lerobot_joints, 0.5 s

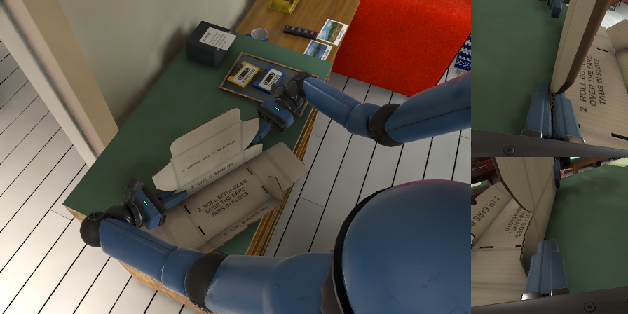R joints 13 19 52 72 -99 69, 510 -98 39, -2 97 -24, 100 2 0, 0. L joints 17 26 49 60 -104 70, 528 157 42, -9 -91 -40, -100 8 5, 6. Torso joints 744. Base. Camera 134 350 903, 37 -37 -85, -71 -70 0
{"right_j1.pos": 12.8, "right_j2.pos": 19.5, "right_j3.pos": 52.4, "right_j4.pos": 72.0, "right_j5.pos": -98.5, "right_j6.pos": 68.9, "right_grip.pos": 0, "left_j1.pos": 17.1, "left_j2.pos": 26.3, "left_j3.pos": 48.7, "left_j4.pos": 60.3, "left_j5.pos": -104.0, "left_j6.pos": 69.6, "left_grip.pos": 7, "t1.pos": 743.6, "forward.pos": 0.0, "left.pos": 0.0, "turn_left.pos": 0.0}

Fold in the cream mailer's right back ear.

{"right_j1.pos": 13.1, "right_j2.pos": 9.9, "right_j3.pos": 65.4, "right_j4.pos": 73.1, "right_j5.pos": -97.3, "right_j6.pos": 72.9, "right_grip.pos": 0, "left_j1.pos": 16.4, "left_j2.pos": 25.3, "left_j3.pos": 51.8, "left_j4.pos": 57.5, "left_j5.pos": -102.9, "left_j6.pos": 70.8, "left_grip.pos": 0, "t1.pos": 743.3, "forward.pos": 0.0, "left.pos": 0.0, "turn_left.pos": 0.0}
